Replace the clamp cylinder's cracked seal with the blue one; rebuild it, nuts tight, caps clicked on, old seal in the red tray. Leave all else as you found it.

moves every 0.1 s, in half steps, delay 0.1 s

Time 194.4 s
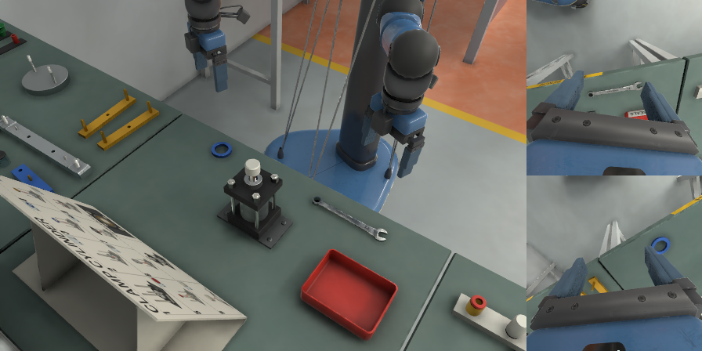C547 R466657474500600500553500415094e498605547 L558658407500600500553500415094e573622482

hold
R492484509496500505500 L483500514499500502500
R479458524494500510500 L456502533496500502500
R467434541490500518500 L431504552496500502500
R460418550486500522500 L413504567
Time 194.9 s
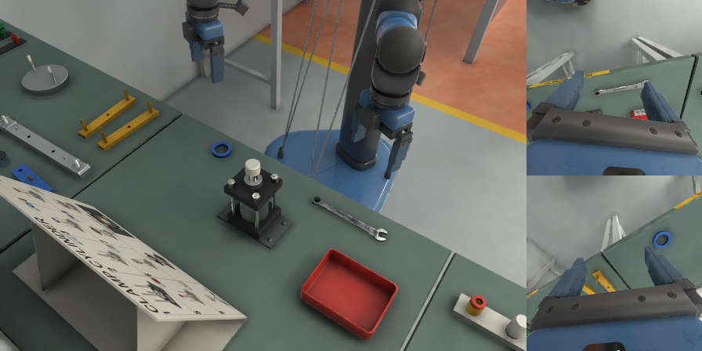C547 R462649479492600495553500415094e499609553 L549658413499600498553499415094e572624488

R461418551486500522500 L400504575500500503500
R466430542490500518500 L396504577
R478456526495500512500 L398506575
R491482508 L397508573502500504500
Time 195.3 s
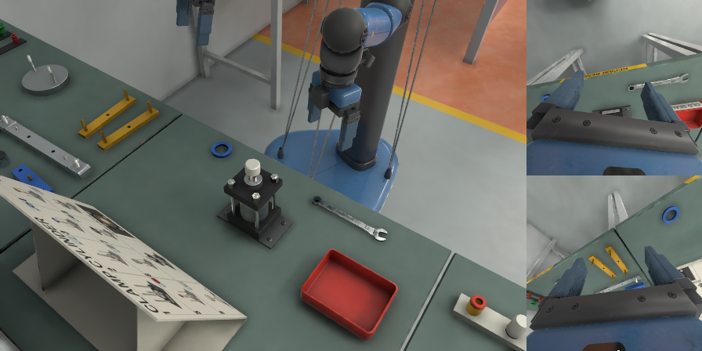C547 R455634488479597486553499415094e500613559 L526659431499600498553499415094e569625495

L399508571
L400506572500502503500
L411504566
R500500503499500502500 L429502555499500504500
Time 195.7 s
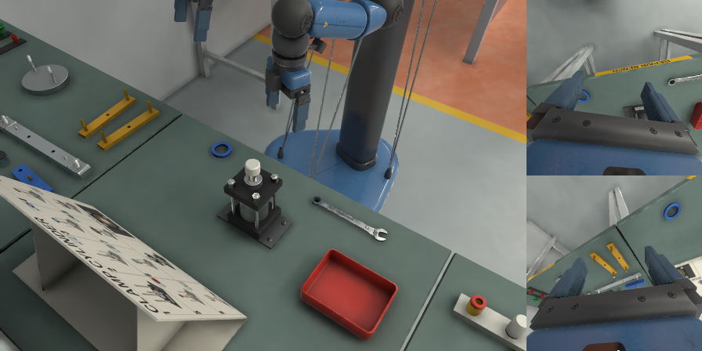C547 R455634488479597487553500415094e500613559 L505661446497600497553499415094e564625498

L453502536
hold
L497500500
hold
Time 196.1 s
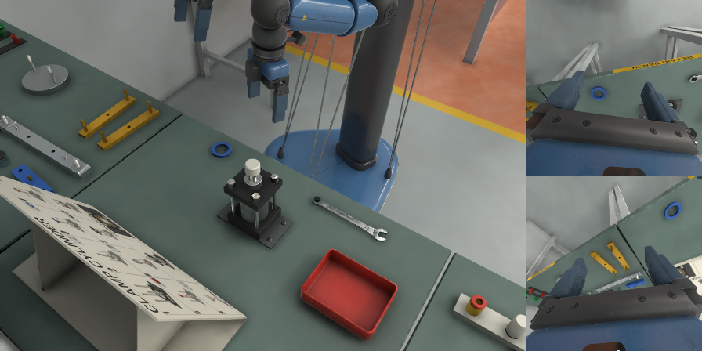C547 R455634488478597486553500415094e500614559 L499661451496600497553500415094e563625498

hold
hold
hold
B503504505
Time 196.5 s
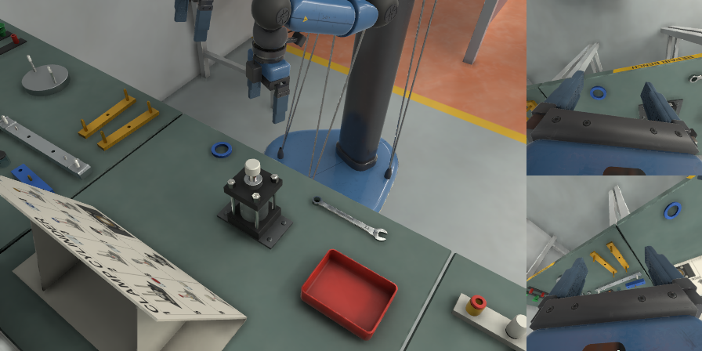C547 R455634488478597486553500415094e500614559 L499661450496600497553500415094e563625498

B509509512
B515515519
B520521526
B524527532
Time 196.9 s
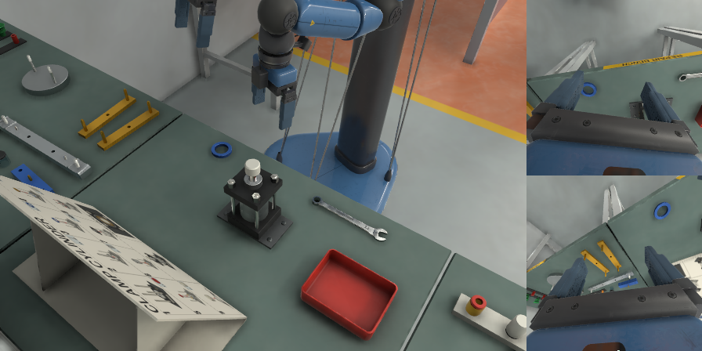C547 R458633474479596485558500418094e499614547 L504661439496600496558500418094e565625490

B527531537
B529533541
B531535543
B531536544
